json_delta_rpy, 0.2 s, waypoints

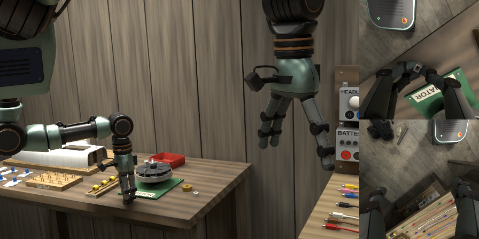R 447 -432 1121, 0 0 -100, 0 100 0, 126, tips 0 -75 146, 12 74 147, -12 74 147. L 339 266 818, 0 0 -100, -2 100 0, 2, tips 0 9 145, 12 -13 147, -12 -6 146. Base. Camera 28 -981 1323, 37 91 -21, 92 -39 -7

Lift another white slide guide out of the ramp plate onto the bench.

{"right": {"position": {"x": -0.2, "y": 0.2, "z": 0.2}, "rotation": {"roll": 0.0, "pitch": -0.1, "yaw": 0.0}}, "left": {"position": {"x": -0.1, "y": 0.4, "z": -0.6}, "rotation": {"roll": 0.0, "pitch": 0.1, "yaw": -1.0}, "grip": 0.03, "thumb": {"thumb_x": 0.0, "thumb_y": 2.0, "thumb_z": 0.0}, "index": {"index_x": 0.0, "index_y": -1.0, "index_z": 0.0}, "middle": {"middle_x": 0.0, "middle_y": -2.0, "middle_z": 0.0}}}
